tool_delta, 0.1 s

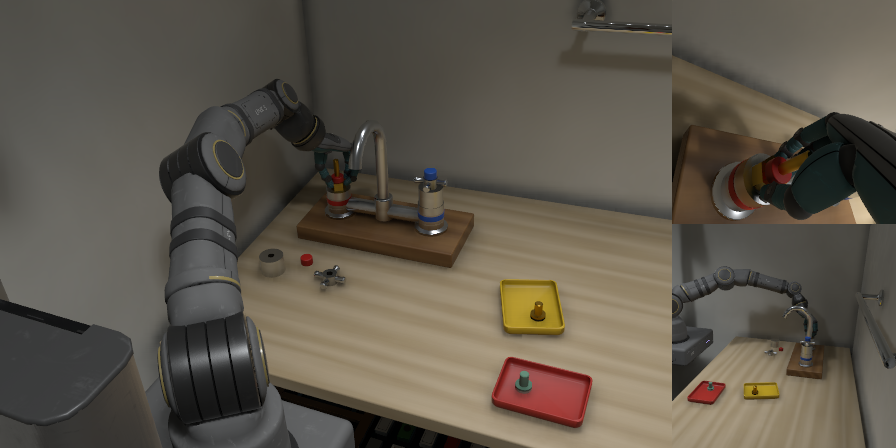R -51 664 1179, 0 100 0, 89 0 46, 18, tips 12 25 104, 18 58 105, 2 53 104. Base. Camera 763, -4 54 84, 100 8 0

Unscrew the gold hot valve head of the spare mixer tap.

R501500500500500478485t506535482i499472488m502491497 B500500500
